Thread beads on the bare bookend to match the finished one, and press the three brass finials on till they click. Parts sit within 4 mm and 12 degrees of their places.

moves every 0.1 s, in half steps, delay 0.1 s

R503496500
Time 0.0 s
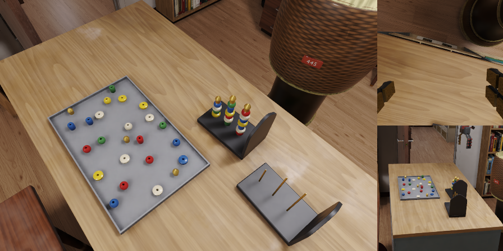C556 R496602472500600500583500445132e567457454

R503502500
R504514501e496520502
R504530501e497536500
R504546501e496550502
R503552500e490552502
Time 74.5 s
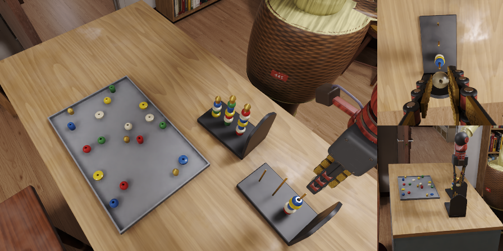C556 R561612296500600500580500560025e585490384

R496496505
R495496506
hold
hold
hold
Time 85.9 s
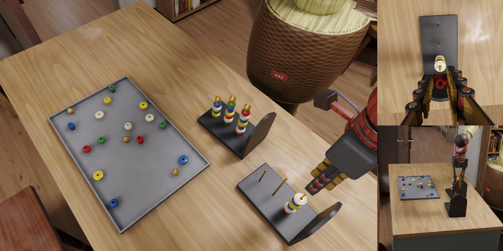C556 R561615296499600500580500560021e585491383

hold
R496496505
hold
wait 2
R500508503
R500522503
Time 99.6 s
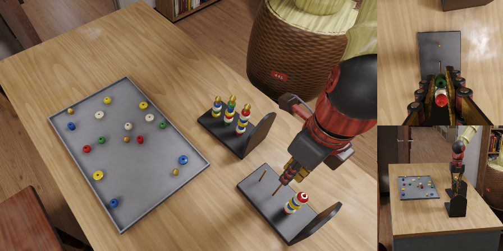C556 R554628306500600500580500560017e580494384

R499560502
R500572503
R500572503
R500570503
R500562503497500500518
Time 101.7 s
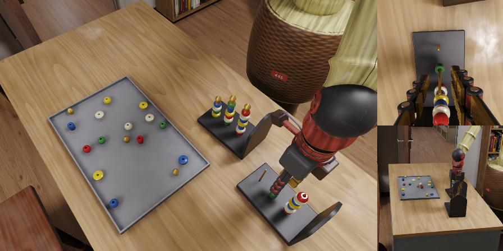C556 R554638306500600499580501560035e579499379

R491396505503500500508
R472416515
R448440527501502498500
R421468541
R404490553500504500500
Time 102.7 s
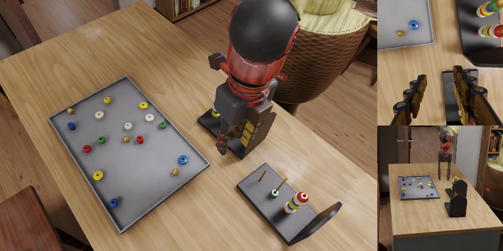C556 R521620323501600500583499556043e568489395

R398520556502504501500
R398520556502504501500
R397520555500506503500
R398522556500506503500
R398520556
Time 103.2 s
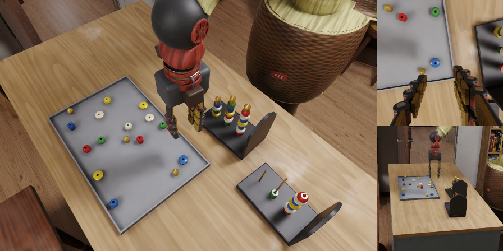C556 R495626336500600500585500553043e555494398

R400520557500504500500
R398520556499506502500
R400520554500506503500
R400520554500504503500
R401520553500504503500
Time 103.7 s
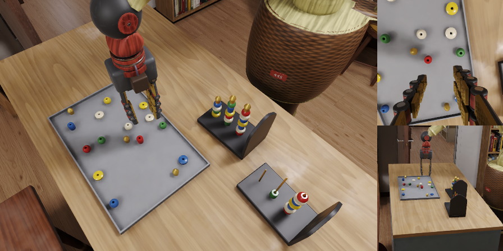C556 R469632350501600500587499549043e539502402

R400520554500504503500
R401518553500504503500
R401518553500504503500
R408522551500504503500
R415524546
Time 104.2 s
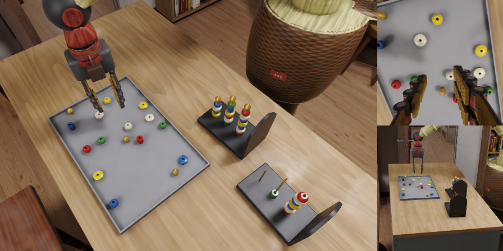C556 R443638364501600500589500546043e524514407

R434530536
R453532526
R476530514
R489520507
R500510503
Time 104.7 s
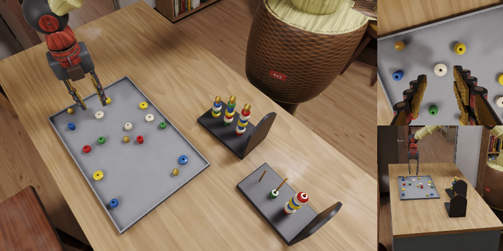C556 R429646371500600500589500545043e514526410

hold
hold
hold
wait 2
R507496498
hold
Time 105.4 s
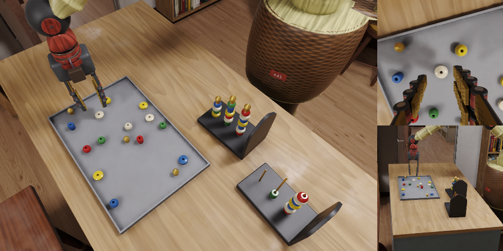C556 R428647372500600500589500545043e513527410

hold
hold
R504510501
R504524501
R506542502
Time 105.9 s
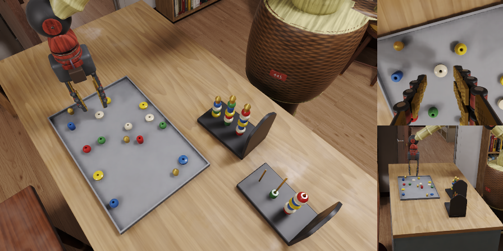C556 R429648371500600500589500545043e513527410

R503548500500500500479
R504544501
R504530501
R504510501
hold
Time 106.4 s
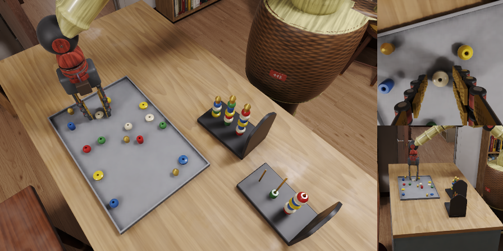C556 R429659371500600500589500545038e511534409

hold
hold
R502498501
R502498501500500500497
hold
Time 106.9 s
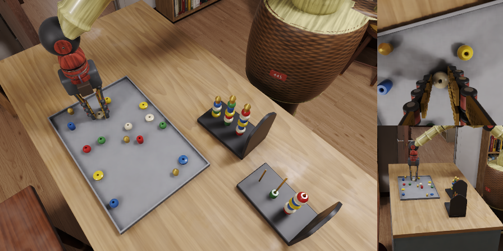C556 R429660371500600500589500545025e511534408

hold
R504482501
R504466501
R507440498
R515424494
R534414481
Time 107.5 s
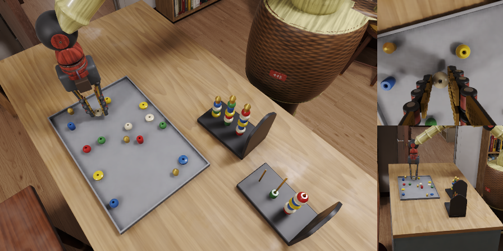C556 R430654371500600500589500545025e512530409

R560420472500498500500
R582434459500496500500
R594448453501496498500
R599460450501496498500
R600468448501496498500
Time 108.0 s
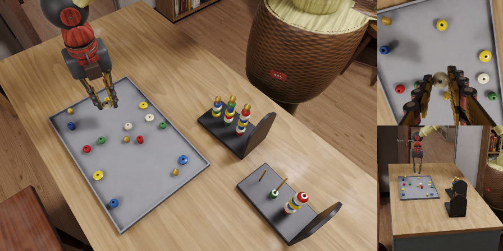C556 R445637363499600500588501547025e524513407

R602470447500494497500
R603472448
R602470450498496499500
R603470448500496500500
R603470448501494498500
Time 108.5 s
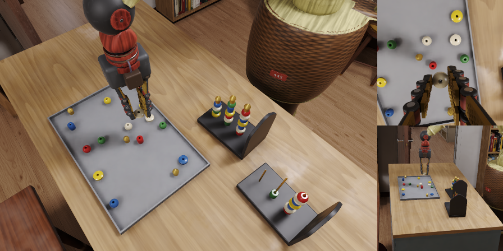C556 R470630350499600500586501550025e540501403

R603470448500494497500
R602470450500494497500
R600470448
R600470448500496500500
R602472450498496499500
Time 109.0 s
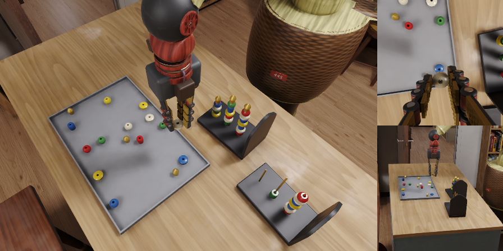C556 R496623336499600500584500554025e555493399

R601470451498494499500
R601470451500494497500
R599470450
R599472450500496497500
R599472450
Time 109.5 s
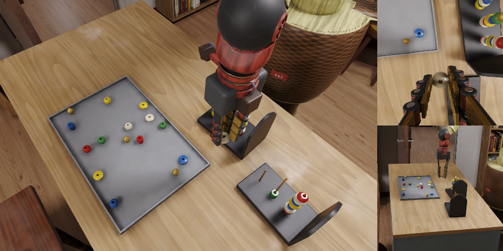C556 R521616323499600500582500557025e569488396

R598472452498496499500
R594474453
R586478457
R572492464500498497500
R554506472
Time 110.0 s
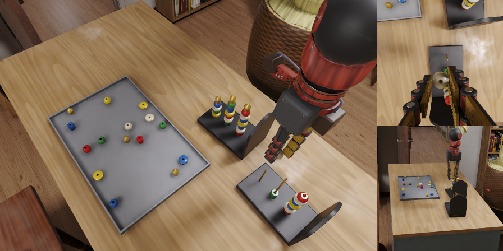C556 R546611310499600500580501559025e580485393

R533516486
R515518494
R504510501
hold
hold
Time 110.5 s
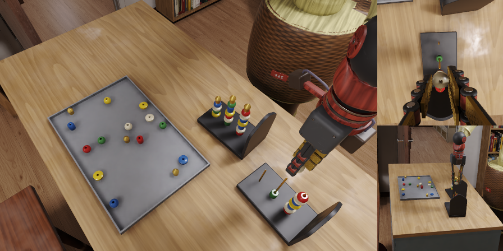C556 R554614306500600500580500560025e582487389

hold
hold
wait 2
R496496505
R495496506
hold
